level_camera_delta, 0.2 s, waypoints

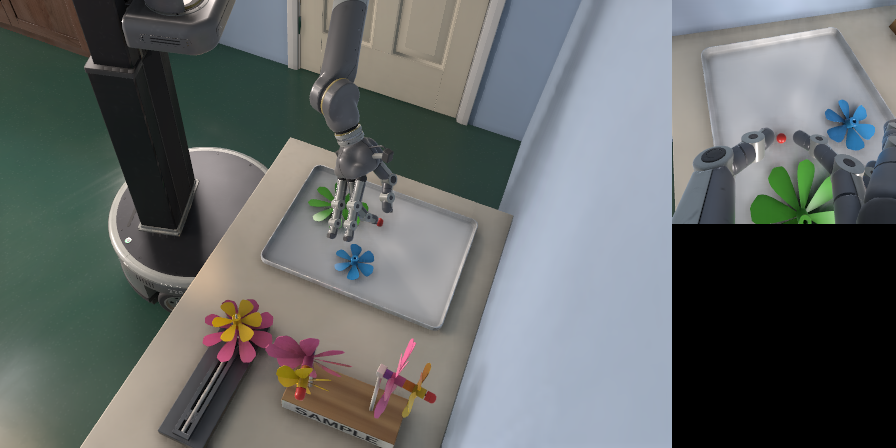R 151 1068 833, 40 80 -45, -69 -5 -72, 24, tips 0 -25 176, 30 124 157, 0 22 178, -30 122 159. Camera 1120, 4 80 59, 100 -5 0

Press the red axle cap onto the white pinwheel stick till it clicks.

R502504500500500500501t500500500i500500500m500500500r500504496
